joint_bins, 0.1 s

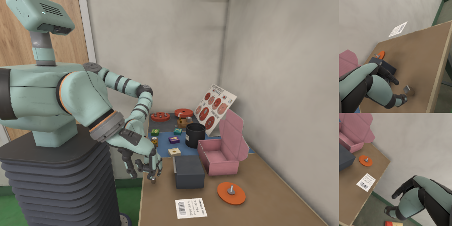R joints 86 94 -81 119 91 -66 71, 477 -327 264, 0 0 -100, 100 1 0, 11, tips 12 23 104, 13 56 105, 5 37 62. L joints 75 18 -86 92 58 -86 113, 445 -82 49, 0 0 -100, -97 25 0, 15, tips 12 -20 104, 13 -59 106, 5 -36 62. Torso joints 316. Base. Camera 565 -588 509, -10 93 -36, 99 11 0

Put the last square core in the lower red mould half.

128 128 128 128 128 128 128 36 128 128 128 128 128 128 128 128 128 128 126 128 126 127 129 128 48 128 128 128 128 128 128 128 128 128 128 128 128 128
